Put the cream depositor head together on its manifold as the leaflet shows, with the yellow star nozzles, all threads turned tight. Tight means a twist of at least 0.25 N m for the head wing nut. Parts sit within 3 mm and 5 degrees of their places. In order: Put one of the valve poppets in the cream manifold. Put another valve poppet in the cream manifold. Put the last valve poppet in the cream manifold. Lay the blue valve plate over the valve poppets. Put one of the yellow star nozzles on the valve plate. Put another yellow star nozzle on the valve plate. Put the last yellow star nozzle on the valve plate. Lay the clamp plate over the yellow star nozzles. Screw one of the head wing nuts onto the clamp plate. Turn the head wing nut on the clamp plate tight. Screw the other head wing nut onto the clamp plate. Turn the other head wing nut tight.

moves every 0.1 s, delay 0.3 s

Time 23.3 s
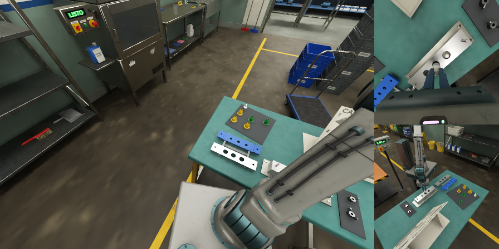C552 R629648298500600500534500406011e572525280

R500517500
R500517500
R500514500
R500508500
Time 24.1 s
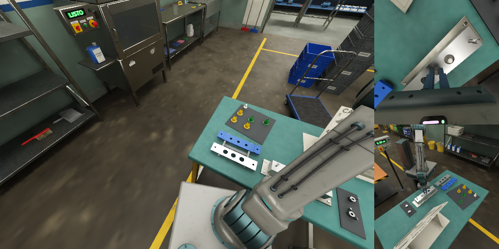C552 R629657298500600500535500406011e578529284

R500500500
hold
hold
hold
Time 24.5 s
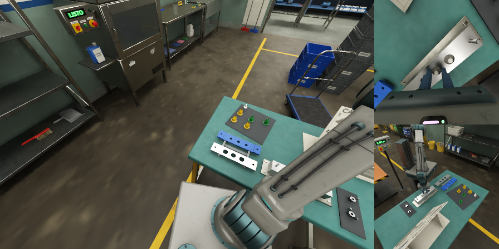C552 R629658298500600500535500406024e578529284

R500487500
R500474502
R497467514
R493470528
R490481544
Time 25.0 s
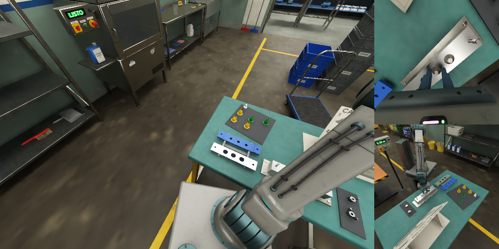C552 R629654298500600500534500406024e574527282

R489493553500500500503
R488501557
R488503558e503509523
R487502557
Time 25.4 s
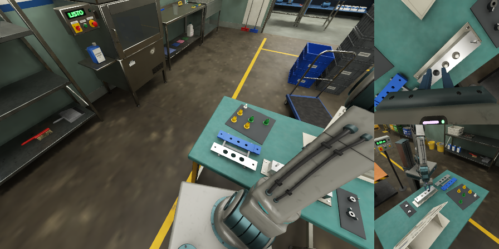C552 R627644311500600500535500406024e569525285

R488502556
R488501557
R488502557500500500503
R488502557
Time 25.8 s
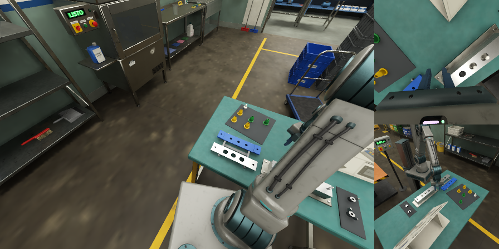C552 R622645334500600500534500406027e569529295

R488502557
R487501557
R487501557
R488502557
